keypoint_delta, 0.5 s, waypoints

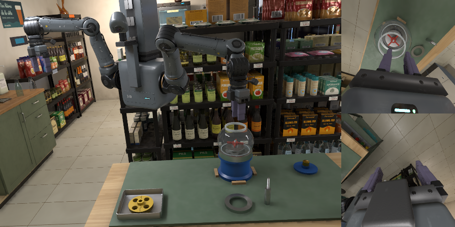R -689 207 1390, 0 100 0, -85 0 52, 94. L 256 410 1053, 1 100 0, 29 0 -96, 34. Base. Camera 716, -2 34 94, 100 7 0

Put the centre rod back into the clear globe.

R500500500 L536540386511501510493501492 B500500500
